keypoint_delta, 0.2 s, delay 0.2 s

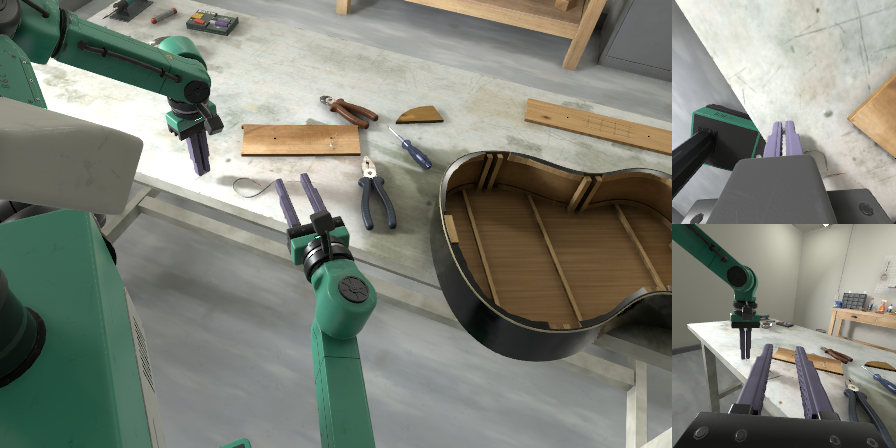R -39 557 564, -35 0 94, 94 0 35, 30. L -229 686 736, 0 100 0, 69 0 72, 4. Camera 714, 4 75 66, 100 -5 0

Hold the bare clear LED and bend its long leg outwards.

R500500500 L500515499497499498503499505
